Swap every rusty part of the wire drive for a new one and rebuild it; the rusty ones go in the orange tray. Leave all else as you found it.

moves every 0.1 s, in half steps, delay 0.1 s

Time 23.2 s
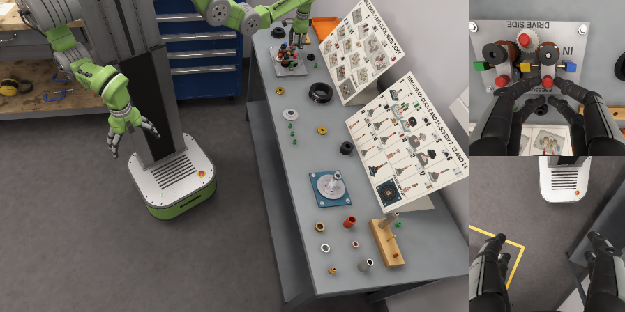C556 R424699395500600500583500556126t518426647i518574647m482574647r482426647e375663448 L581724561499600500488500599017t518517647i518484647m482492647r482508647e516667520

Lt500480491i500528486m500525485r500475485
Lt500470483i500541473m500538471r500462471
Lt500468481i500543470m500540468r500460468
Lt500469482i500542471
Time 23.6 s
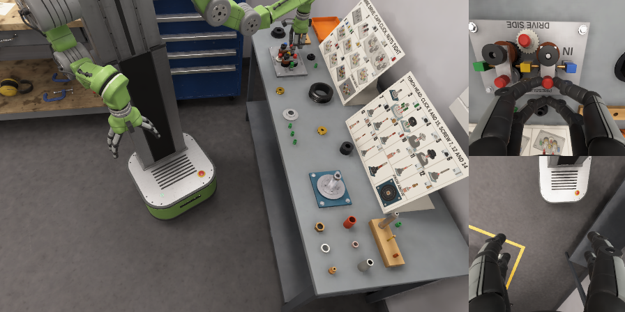C556 R424699395500600500583500556126t518426647i518574647m482574647r482426647e375663448 L581724561499600500488500599011t519514646i518487646m482495645r482505645e516667520

Lm500539469r500461469
hold
hold
L503494500500500508500
L506490500499500517500
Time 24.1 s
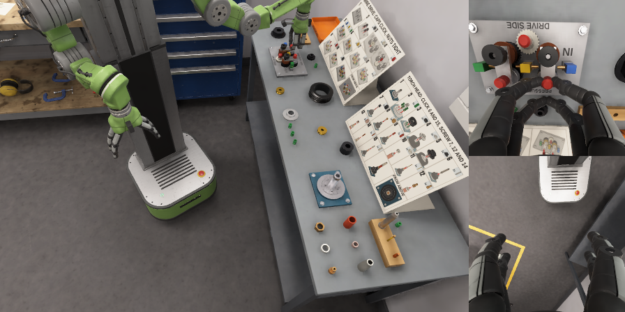C556 R424699395500600500583500556126t518426647i518574647m482574647r482426647e375663448 L581724561499600500488500599010t519513645i518487646m482495645r482505645e516667520

L506486500500502508500
L503480500502500496500
L501482499502500487500
L501490499502500487500
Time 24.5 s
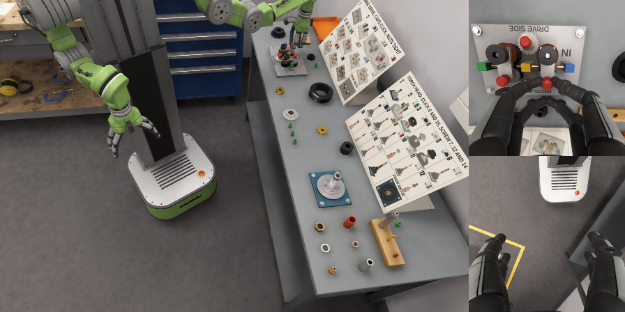C556 R424699395500600500583500556126t518426647i518574647m482574647r482426647e375663448 L581723561495600500488500599009t519512645i518488645m482495645r482505645e519664521

Lt499478486i500533476m500540469r500460469
L499498501500500497500
Lt500506504i500494505m500499502r500501502
Lt500504504i500497504m500501501r500499501
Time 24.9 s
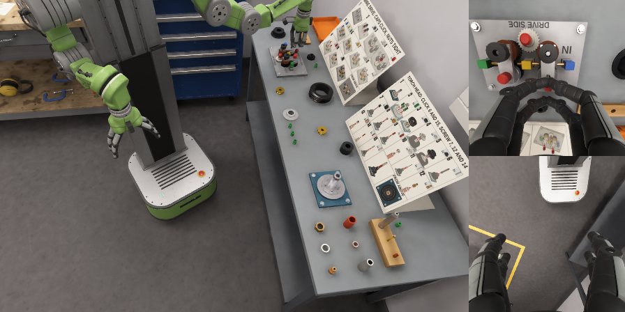C556 R424699395500600500583501556126t518426647i518574647m482574647r482426647e375663448 L581722561500600500488500599000t518506643i518496642m482495645r482505645e516666520

Lt500503503m500501501r500499501
L497500497t500498501i500500502
Lt500496501i500501502
L500494500t500503500i500492502m500494499r500506499
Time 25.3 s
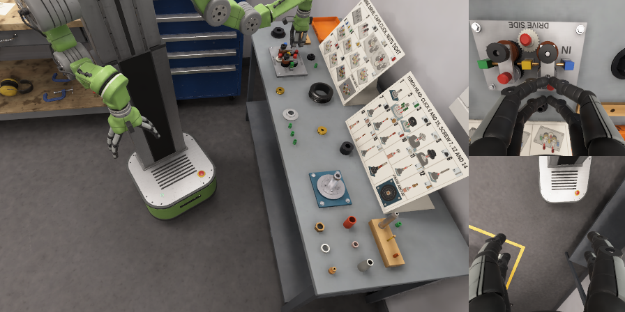C556 R424699395500600500583500556126t518426647i518574647m482574647r482426647e375663448 L581722561500600500488500599000t519509647i518496645m482493647r482507647e516666520

L499484501t500509499i500483501m500489499r500511499
L499468499t500512499i500483500m500486499r500514499
L498450486i500489500
L500444467
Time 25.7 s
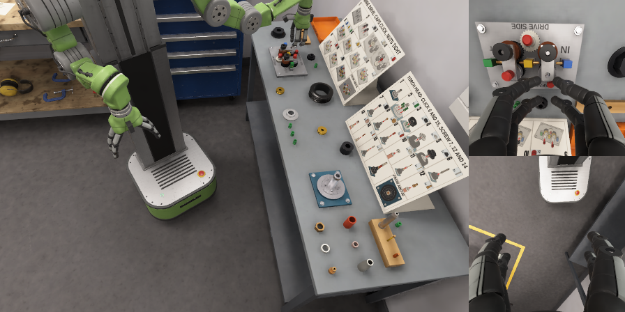C556 R424699395499600500583501556126t518426647i518574647m482574647r482426647e375663448 L581717561500600500488500599021t518518646i518481647m482483646r482517646e516665520

L502464439i500499500
L506488422
L505506428
L506514446
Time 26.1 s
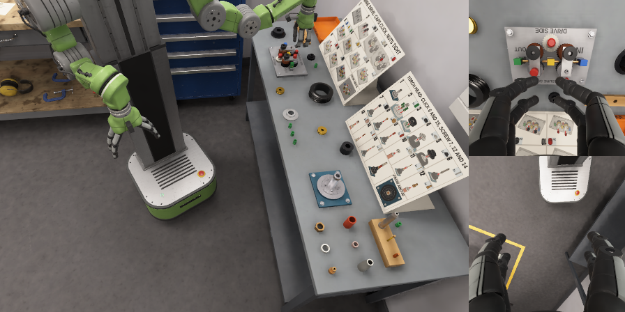C556 R424699395500600500583500556126t518426647i518574647m482574647r482426647e375663448 L583712546500600501488499599026t518521646i518479647m482479646r482521646e515666513

L503518473
L499518493
L497510500
hold
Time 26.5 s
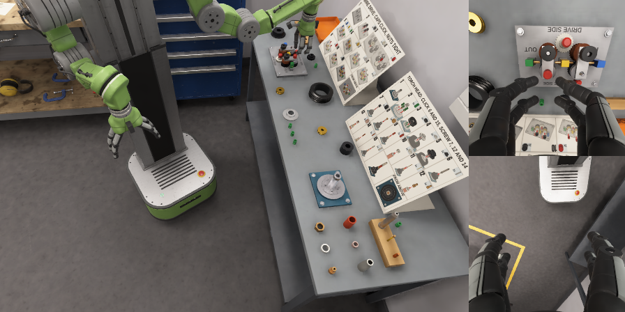C556 R424699395500600500583501556126t518426647i518574647m482574647r482426647e375663448 L583715543500600500488500599026t518521646i518479647m482479646r482521646e515668512

hold
hold
L500512500499498499500
L501526501
L499530501
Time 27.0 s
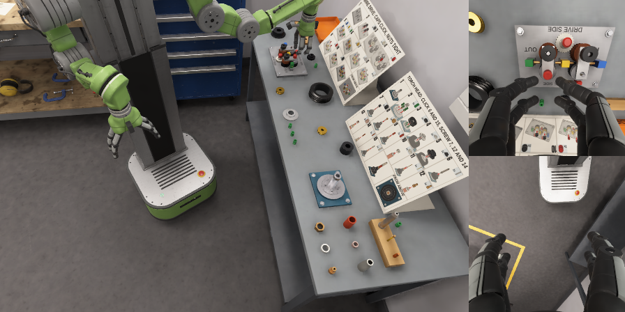C556 R424699395500600500583500556126t518426647i518574647m482574647r482426647e375663448 L583716543500600500488500599026t518521646i518479647m482479646r482521646e514668512

L499528501
L499524499
L499516499
L499506499
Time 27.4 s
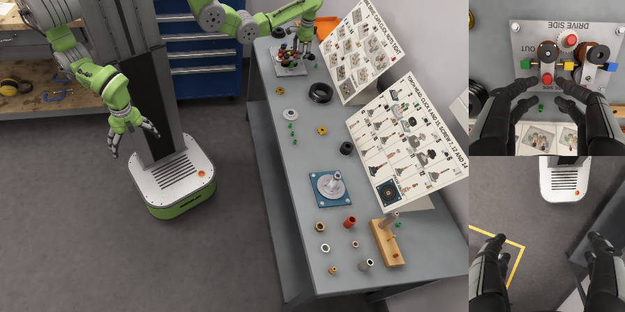C556 R424699395500600500583500556126t518426647i518574647m482574647r482426647e375663448 L584723543500600499487501599026t518521646i518479647m482479646r482521646e514670512

hold
hold
Lt500498500i500503500m500502500r500498500
Lt500495500i500505500m500504500r500496500
L497500500i500505500
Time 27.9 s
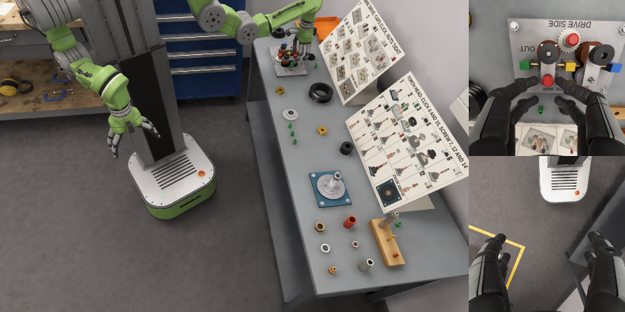C556 R424699395500600500583500556126t518426647i518574647m482574647r482426647e375663448 L584724543500600500488500599026t518521646i518479647m482479646r482521646e514670511

Lt500495500i500505500m500504500r500496500
Lt500495500i500505500m500504500r500496500
Lt500501500i500505500m500504500r500496500
Li500501500m500504501r500496501
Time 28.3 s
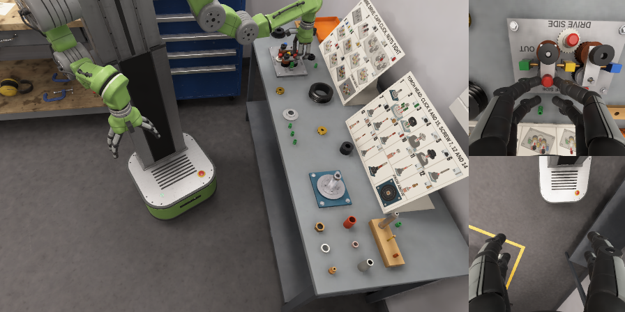C556 R424699395500600500583500556126t518426647i518574647m482574647r482426647e375663448 L584724543500600500488500599016t518516647i518484647m482484646r482516646e514670511

Li500500499m500504500r500496500
Lm500505500r500495500
Lm500506500r500494500
Lm500505500
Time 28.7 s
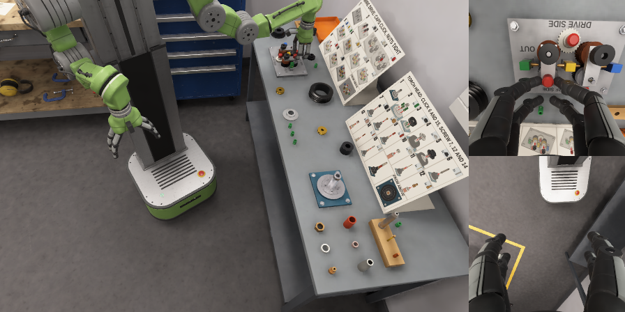C556 R424699395500600500583500556126t518426647i518574647m482574647r482426647e375663448 L584724543500600500488500599017t518518647i518484647m482489647r482511647e514670511

Lm500505500r500495500
Lt500494498i500508497m500508496r500492496
Lt500481492i500526488m500525486r500475486
Lt500471484i500540475m500537472r500462472
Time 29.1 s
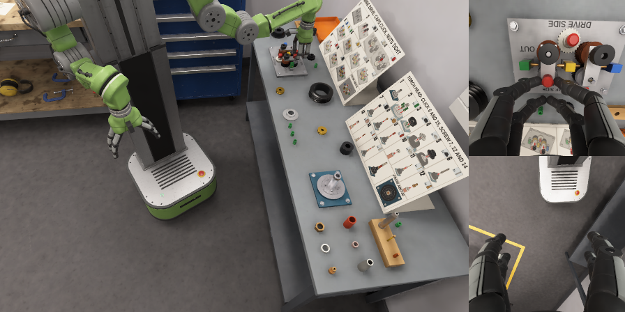C556 R424699395500600500583500556126t518426647i518574647m482574647r482426647e375663448 L584724543500600500488500599016t518517646i518485646m482493647r482507647e514670511

Lt500469482i500542471m500540468r500460468
Lt500469482i500542471
hold
hold
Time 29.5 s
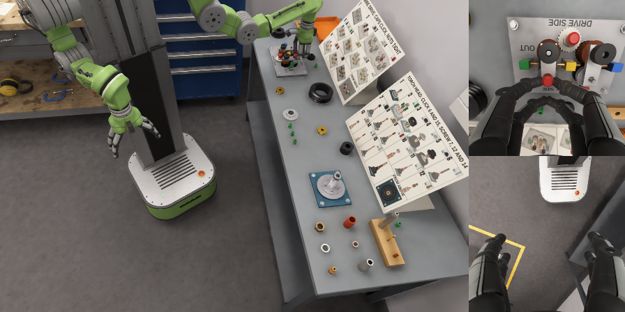C556 R424699395499600500583501556126t518426647i518574647m482574647r482426647e375663448 L584724543500600499488501599010t518514645i518488645m482495645r482504645e514670511

L497492500501500510500
L497488500499500517500
L496486501500500508500
L494488500500500497500
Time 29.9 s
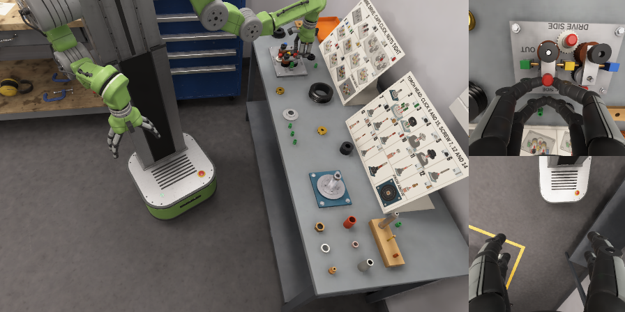C556 R424699395500600500583500556126t518426647i518574647m482574647r482426647e375663448 L584723543494600499488500599009t518513645i518488645m482495645r482504645e517667512

L492492500500500492500
L493494498501500489500
Lt500483490i500526483m500535476r500466476
L499498501t500483491i500525485m500534477r500466477
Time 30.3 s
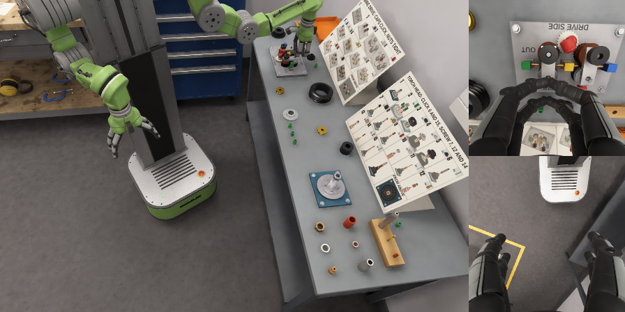C556 R424699395500600500583500556126t518426647i518574647m482574647r482426647e375663448 L583722543500600500487500599000t518506642i518497642m482495645r482504645e514669512

Lt500506504i500493505m500500501r500500501
Lt500503504i500496505
L499498499i500498504m500501501r500499501
Lt500497501i500500502
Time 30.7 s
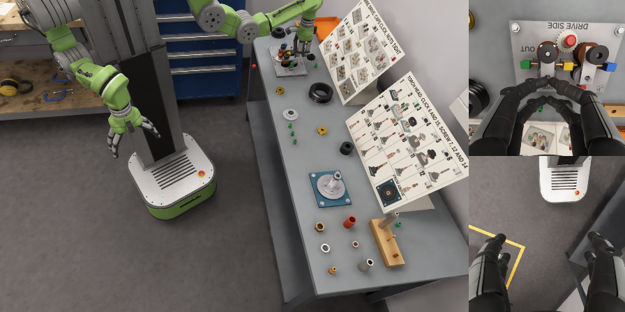C556 R424699395500600500583501556126t518426647i518574647m482574647r482426647e375663448 L583722543500600500487500599000t518510646i518495645m482493647r482507647e514669512

Lt500495500i500501502
L499498499t500494500i500500501
Lt500495498i500504499m500508497r500492497
Li500505498
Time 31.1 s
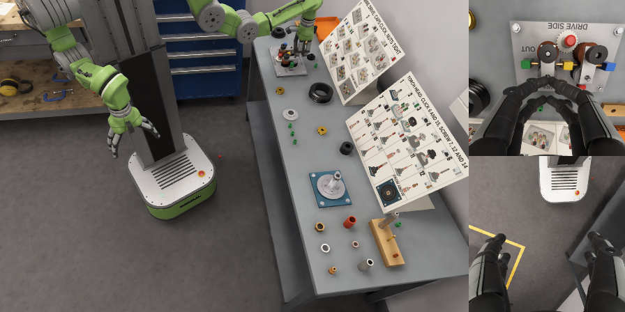C556 R424699395500600500583500556126t518426647i518574647m482574647r482426647e375663448 L583721543500600500487500599000t518508648i518495647m482493648r482507648e514669512

Lt500496498m500507497r500493497
L497498500t500495498i500506498m500508497r500493497
hold
Lt500496498m500507497
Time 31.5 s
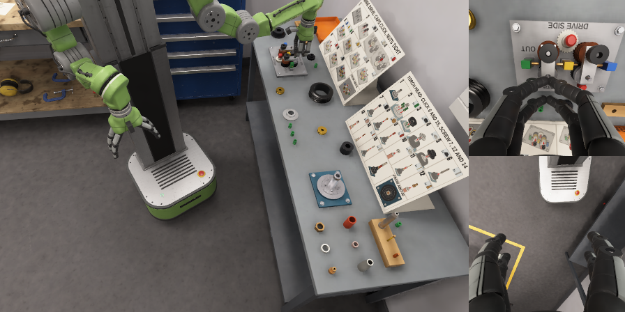C556 R424699395500600500583500556126t518426647i518574647m482574647r482426647e375663448 L584722543500600500488500599000t518508647i518495647m482494647r482506647e514669512

hold
hold
Lm500508497r500492497
hold
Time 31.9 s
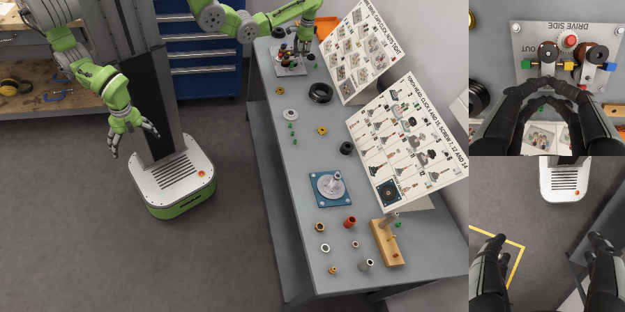C556 R424699395500600500583500556126t518426647i518574647m482574647r482426647e375663448 L584722543500600500487500599000t518508647i518495647m482494647r482506647e514669512

Li500505498m500507497
hold
Lr500493497
hold
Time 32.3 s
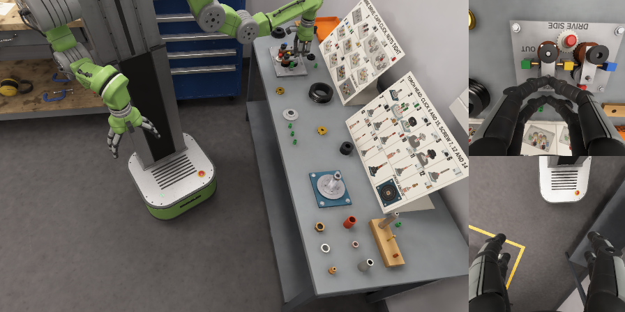C556 R424699395500600500583500556126t518426647i518574647m482574647r482426647e375663448 L584722543500600500487500599000t518508647i518495647m482494648r482506648e514669512

Lt500497498
L499494501t500498498i500503498m500505497r500495497
L499480501t500503499i500496499m500497498r500502498
L494464500500494500500t500511499i500486500m500487499r500513499
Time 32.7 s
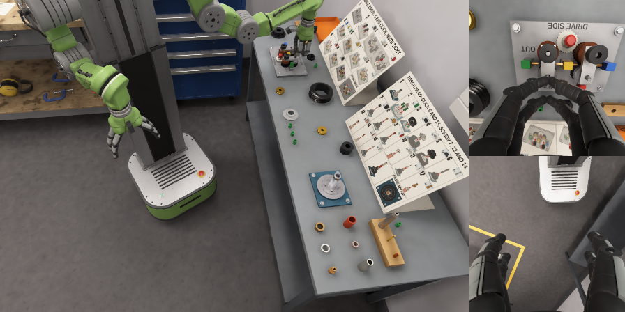C556 R424699395500600500583500556126t518426647i518574647m482574647r482426647e375663448 L584721543500600500488500599000t518509647i518496646m482494647r482506647e514669512

L485450498500482500500t500514500i500482501m500483500r500517500
L472450496500466500500
L459464494500444500500t500505500i500492500m500492500r500508500
L449482494499430501500m500498500
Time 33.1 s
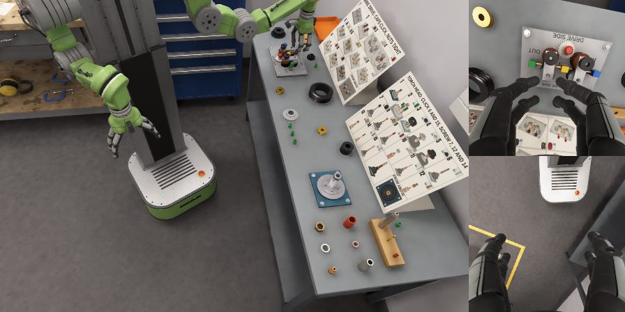C556 R424699395499600500583501556126t518426647i518574647m482574647r482426647e375663448 L579711542501600500464500593028t518522646i518479647m482478647r482522647e510667511

L446492494499424501500t500499500
L445494493499422501500r500499500
L444494494499422501500i500501500m500501500
L444494494499424501500
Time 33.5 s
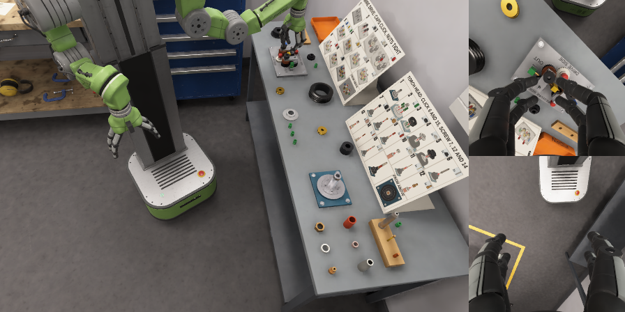C556 R424699395499600500583501556126t518426647i518574647m482574647r482426647e375663448 L567709541501600500420501560028t518522646i518478646m482478647r482522646e501668507

L445496493500424503500
L445496493500424503500m500501500r500499500e458498484
L446494494499424501500
L446494494499424501500
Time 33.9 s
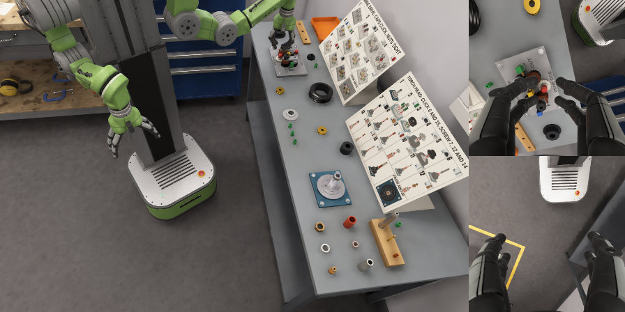C556 R424699395499600500583501556126t518426647i518574647m482574647r482426647e375663448 L556708540501600500400501508027t518521646i518479646m482479647r482521646e491667504

L445496493499424501500
L445496493500424500500
L446494494501424501500
L446494494500424503500
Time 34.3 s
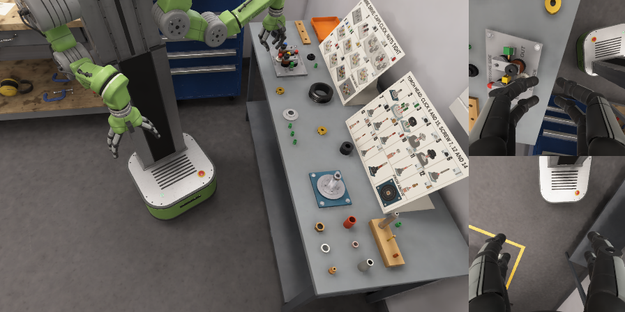C556 R424699395499600500583501556126t518426647i518574647m482574647r482426647e375663448 L546708539501600500409501460027t518521646i518479646m482479647r482521646e484665500

L445494493499426501500e460490479
L445494493500426500500e460494477
L446496494500424500500
L448496493499424501500e465494475
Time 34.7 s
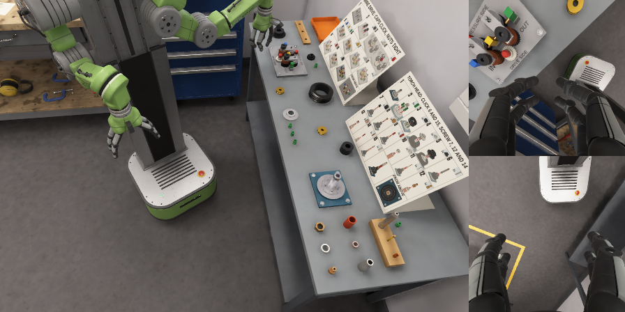C556 R424699395500600500583501556126t518426647i518574647m482574647r482426647e375663448 L535706537501600500443501418027t518521646i518479646m482479647r482521646e474663495

L448496493499428501500e469502477
L452496495501434501500e471502477
L461502495500442503500e474500480
L470506497499458501500e484502485
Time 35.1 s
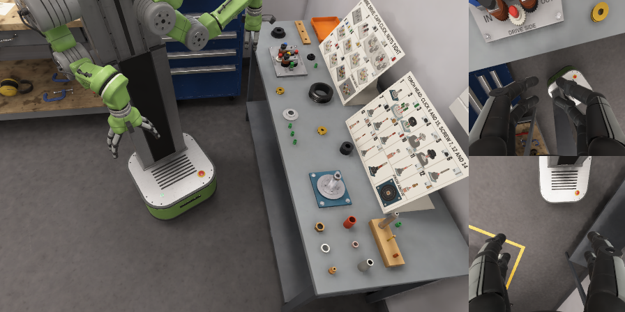C556 R424699395500600500583500556126t518426647i518574647m482574647r482426647e375663448 L524706536500600500491501400027t518521646i518479646m482479647r482521646e467662490

L483512499500476500500
L494514500500490500500
hold
hold
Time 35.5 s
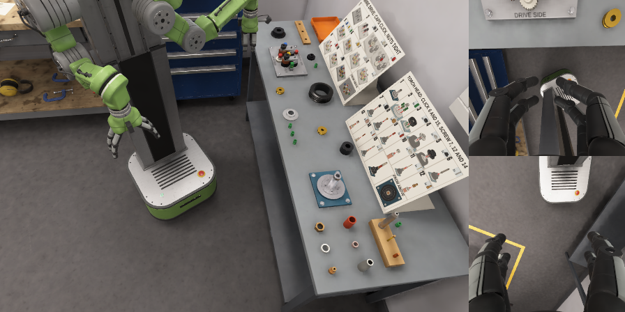C556 R424699395500600500583500556126t518426647i518574647m482574647r482426647e375663448 L521708535500600500508500400027t518521646i518479646m482479647r482521646e464663487

L499500499
hold
hold
hold
R500500500500544500500 L500500500500508500500t500505500i500495500m500495500r500505500
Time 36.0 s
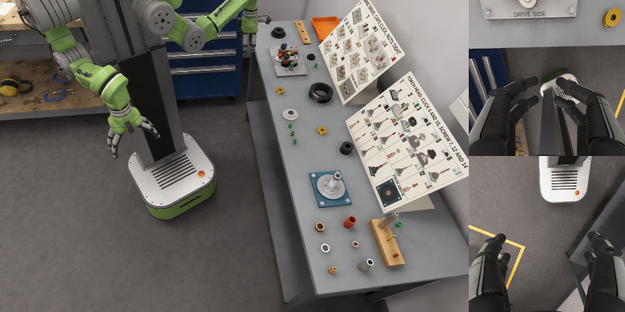C556 R424699395500600500583500556126t518426647i518574647m482574647r482426647e375663448 L521708535500600500508500400027t518521646i518479646m482479647r482521646e464663487

R500500500500588500500 L500500500500516500500t500510500i500489500m500489500r500511500
R500500500500606500500 L500500500500520500500t500515500i500484500m500484500r500516500
R500500500500606500500 L499500501500518500500t500517500i500482500m500482500r500518500
R499500501500606500500 L499498501500518500500t500517500i500482500m500482500r500518500
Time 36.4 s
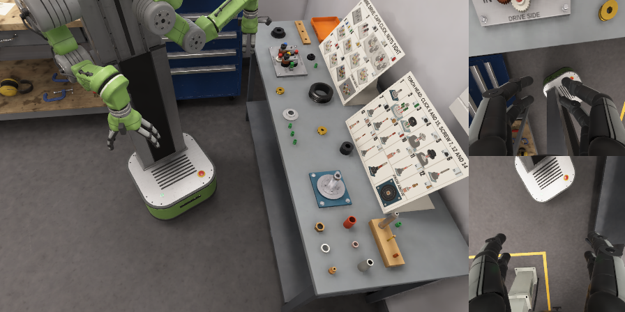C556 R424699395500600500600500498126t518426647i518574647m482574647r482426647e375665447 L521708535500600500496500400050t518533646i518467647m482468647r482532647e464664487

R499500501500606500500 L500498500500518500500
R500500500500606500500 L500500500500520500500
R500500500500606500500 L500500500500520500500
R499498499500608500500 L500498500500518500500
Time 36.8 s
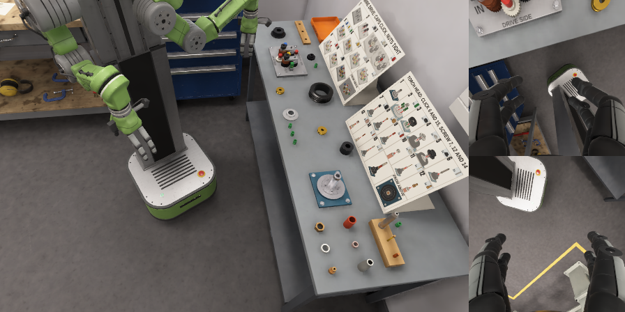C556 R424699395499600500562500422126t518426647i518574647m482574647r482426647e375665447 L521708535500600500481500402079t518547647i518453647m482453647r482547647e464665487

R499498499499608499500 L500500500500518500500
R500500500499606499500 L497500500500518500500
R499500501500598500500 L497500500500518500500
R499500501500564500500
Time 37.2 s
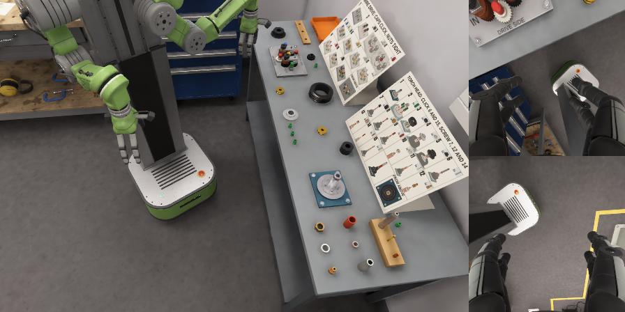C556 R424699395500600500499500400126t518426647i518574647m482574647r482426647e375665447 L521708535500600500469500405079t518547646i518452647m482453647r482547647e465665488

L500500500500504500500
hold
L500498500
hold
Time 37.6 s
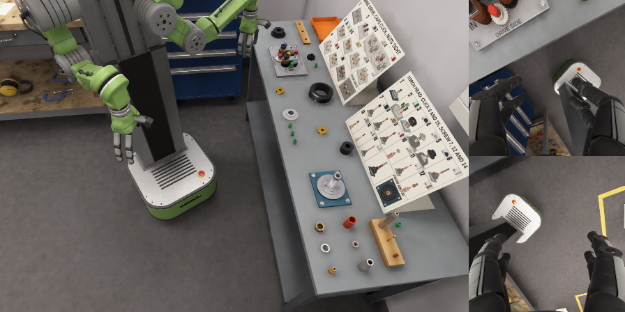C556 R424699395500600500480499402126t518426647i518574647m482574647r482426647e375665447 L521708535500600500466500406079t518547646i518452647m482453647r482547647e465665488

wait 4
R499500499
hold
R499500499
hold
hold
R500500497500482500500 L505500503500518500500t500497500i500503500m500503500r500497500
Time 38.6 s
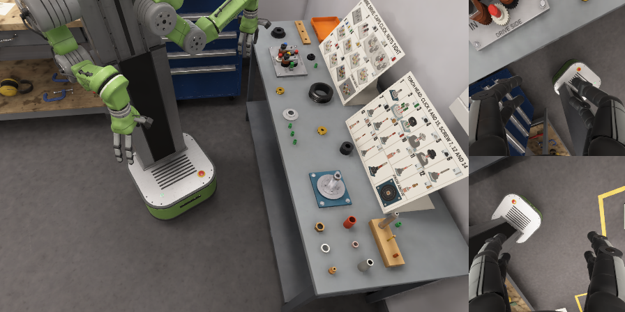C556 R424699395500600500480499402126t518426647i518574647m482574647r482426647e375665447 L521708535500600500466500406079t518547646i518452647m482453647r482547647e465665488

R502500496500464500500 L512500508500540500500t500491500i500508500m500508500r500492500e515512514
R502500496500456500500 L522502513500562500500t500488500i500512500m500512500r500488500e522510518
R503500497500454500500 L529502514500578500500t500488500i500512500m500512500r500488500e523504520
R503498497500454500500 L532500517500588500500t500489500i500512500m500512500r500488500e527502521
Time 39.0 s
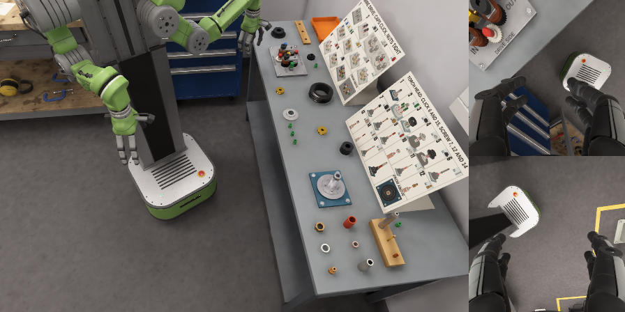C556 R424700394499600500506500400126t518426647i518574647m482574647r482426647e376664447 L525709537500600500437500423061t518538647i518461647m482461647r482539647e467667490

R502500496500454500500 L532502517500592500500t500488500i500512500m500512500r500488500e527502521
R502500496500454500500 L530502516500592500500t500488500i500512500m500512500r500488500e527506521
R502500496500454500500 L530500516501592499500t500489500i500512500m500512500r500488500e526504520
R502500496500456500500 L532500517501592499500t500498499i500504499m500504499r500496499e527506521
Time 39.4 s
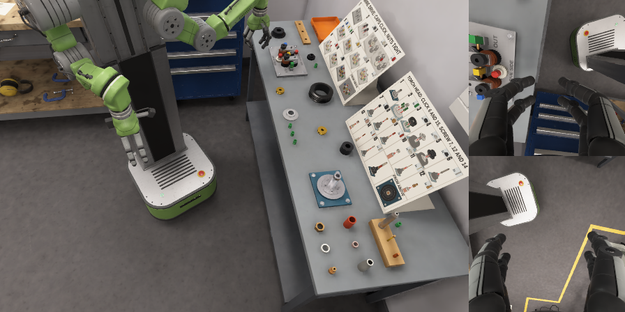C556 R425699393499600500539500408126t518426647i518574647m482574647r482426647e376662447 L532709541499600500402499479033t518524647i518474647m482474647r482525647e473667495

R503498495501456499500 L532500517500592500500t500494498i500509497m500510497r500491497e527502521
R502500496501456499500e504506496 L532502517500594500500t500498500i500504500m500504500r500497500e529500520
R502500496499456499500 L532500517499594499500t500497500i500504500m500504500r500496500e526498520
R502500496499454499500 L530502516499594499500t500496499i500506499m500506499r500494499
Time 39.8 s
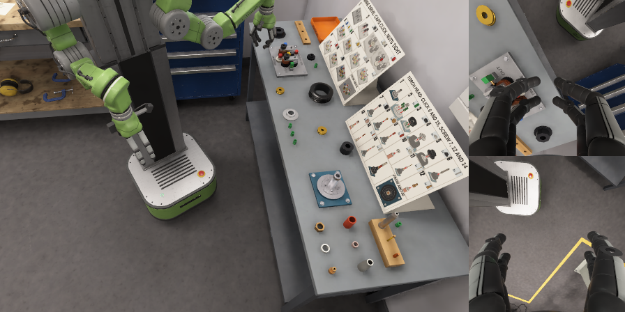C556 R425700392500600500567500426126t518426647i518574647m482574647r482426647e376661446 L539710545499600500411499545020t518518646i518482645m482483646r482518646e479667499

R502498496500454500500e504500496 L530498516501592499500t500501500i500499500m500499500r500501500e516502512
R502500496500456500500 L530500516501592499500t500498500i500504499m500504499r500497499e527502518
R502500496500456500500 L532500517500594500500t500502502i500497502m500497502r500503502
R500500494500454500500e504500496 L532500517500594500500t500501501e520504514
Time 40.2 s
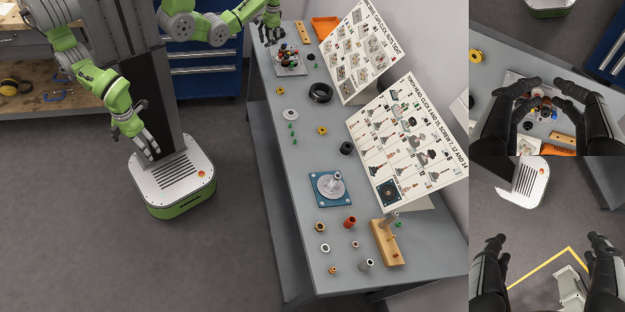C556 R426699392500600500588500452126t518426647i518574647m482574647r482426647e377661446 L546710548500600500460500592016t518517646i518485645m482485645r482516645e485668503

R503500495500454500500 L532500517501594499500m500497501r500502501
R502500496500456500500 L530500516501592499500
R500500497500456500500 L530500516499592499500
R500500494500454500500 L530500516500592500500
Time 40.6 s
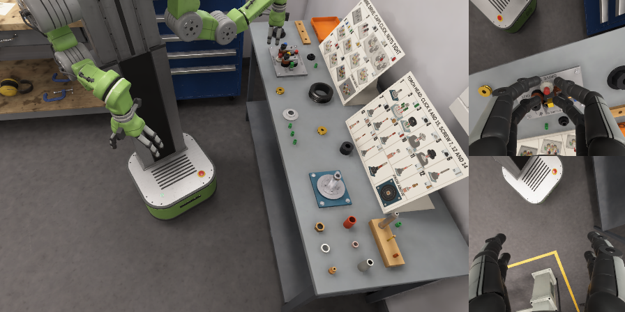C556 R427699391500600500599500484126t518426647i518574647m482574647r482426647e378660445 L553710552500600500527500596020t518518647i518482647m482482647r482518646e492668508

R500500494500454500500 L532500517501594499500
R502500496500456500500 L530500516500594497500
R502500496499456499500 L530500516500592497500
R500500494499454499500 L529502517501590499500
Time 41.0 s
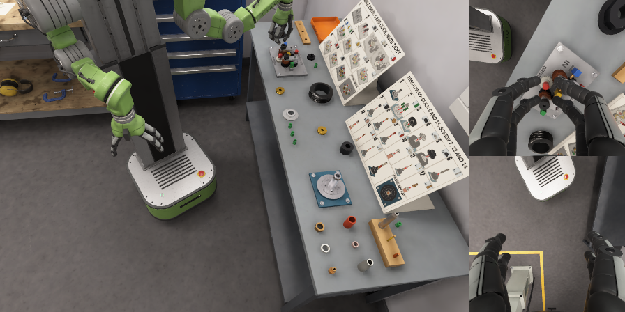C556 R427699390500600500599500517126t518426647i518574647m482574647r482426647e378658444 L560711556500600499582501557020t518518647i518482647m482482647r482518646e499670513

R500500494500456500500 L527504516501586499500
R500500494500456500500 L523506511501576499500
R500500497500458500500 L518510508501560499500
R500500497500474500500 L510514505501536499500
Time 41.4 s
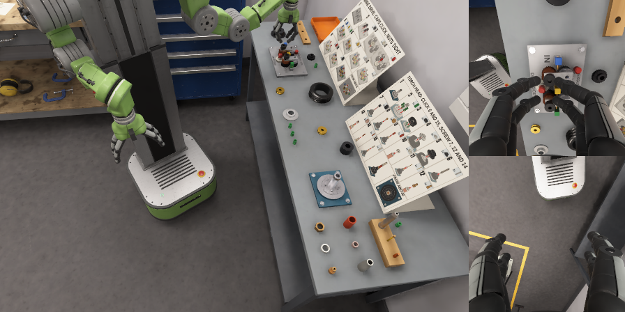C556 R428699389500600500587500549126t518426647i518574647m482574647r482426647e379657444 L566713559499600500600501502020t518518647i518482647m482482647r482518646e505670516

R499500499 L501518501
L497512500
hold
hold
